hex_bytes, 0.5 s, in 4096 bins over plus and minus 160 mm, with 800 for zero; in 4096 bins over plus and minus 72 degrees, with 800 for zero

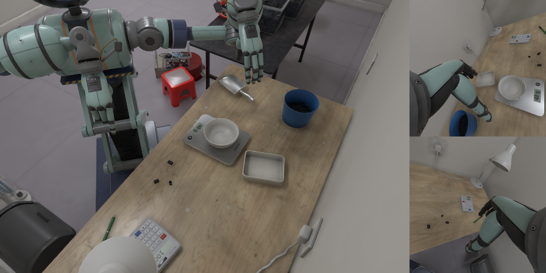R -275 596 534, 0 100 0, 26 0 -97, 56, tips 15 -2 124, 15 94 125, 6 44 75, -10 40 66. L 120 571 720, 0 100 0, -23 0 97, 96, tips 15 12 123, 21 -106 124, 4 -106 125, -13 -107 122. Camera 866, -1 79 61, 100 1 0

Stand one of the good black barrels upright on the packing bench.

9F8A06C7A80F810736B558038CC72481071B722800800800800800800800800800800800800000800800800800800800800800800800800800
